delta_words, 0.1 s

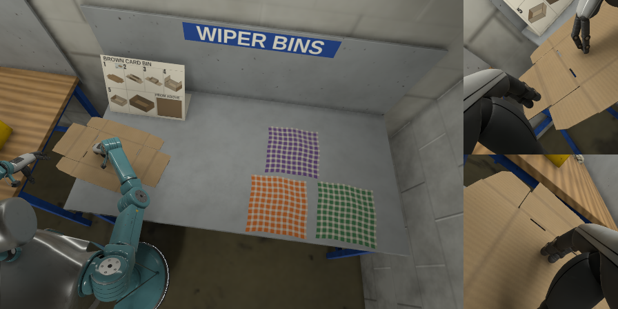R -579 1142 538, -3 100 1, -89 -3 46, 96, tips 16 -11 123, 21 106 124, 4 106 126. L -803 1041 423, 0 100 0, -21 0 -98, 96, tips 15 12 123, 21 -106 124, 4 -106 125. Base. Camera 1978, 4 90 44, 100 -5 0

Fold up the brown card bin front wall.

R left 1 down 5 near 2 tipnear 1t500504500i500500500m501500500 L right 0 B500500500
